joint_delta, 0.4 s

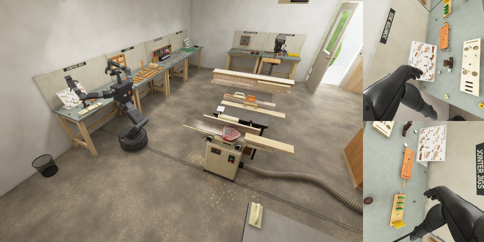R joints 112 45 -75 75 85 -93 -32, 555 -321 1247, 18 -47 -86, 61 74 -28, 96, tips 15 -12 123, 21 106 124, 4 106 125, -13 107 122, -28 104 102. L joints 106 62 -59 75 89 -97 -38, 497 445 1261, 18 28 -94, -69 72 8, 96, tips 15 12 123, 21 -106 124, 4 -100 125, -12 -104 122, -28 -104 103. Torso joints 319. Base. Camera -1887 1659 2289, 37 -71 -59, -89 -45 -1

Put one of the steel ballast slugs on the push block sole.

R500500500501500500501500 L500500500501500500500475i495500500m502557450r502564445l506566460 B500500500
